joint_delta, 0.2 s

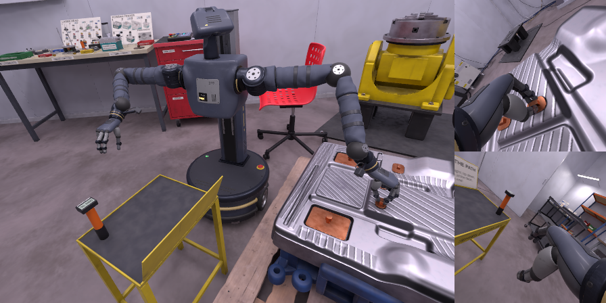R joints 83 87 -97 132 25 -37 68, 502 -302 655, 40 10 -91, 90 15 41, 78, tips 15 0 124, 23 93 126, 6 93 125, -10 40 66, -22 39 60. L joints 51 102 -99 84 41 -40 110, 245 791 487, 1 11 -99, -9 -99 -11, 7, tips 15 -32 124, 24 -54 126, 6 -55 125, -10 -43 56, -22 -42 51. Torso joints 355. Base. Camera 1072 581 1174, -74 -39 -54, -42 90 -8

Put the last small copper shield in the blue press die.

L498496497497496503506493t503487496i498508497m500506497r499500501l501501501 B500500500
